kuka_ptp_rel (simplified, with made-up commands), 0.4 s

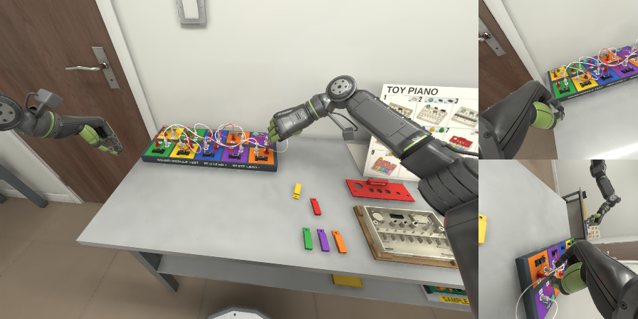R joints 84 28 -70 64 117 -74 -101, 596 -63 115, 44 30 -85, -54 84 2, 11, tips 15 28 124, 15 65 125, 7 44 74, -10 40 66, -21 39 60. L joints 99 88 -87 103 99 -59 27, 466 396 143, 4 -39 -92, -100 -7 -1, 0, tips 14 -42 123, 17 -53 126, 7 -44 68, -10 -41 60, -22 -40 55. Torso joints 240. Base. Head 6 42. Camera 105 11 466, 74 7 -67, 10 -100 0

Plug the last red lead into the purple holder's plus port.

R: PTP_REL {A1 -1.52, A2 9.96, A3 -0.99, A4 16.94, A5 -4.25, A6 14.04, A7 31.84}
R: GRIP(11.2)
L: PTP_REL {A1 -0.68, A2 -3.28, A3 1.31, A4 6.82, A5 -5.37, A6 0.30, A7 10.93}
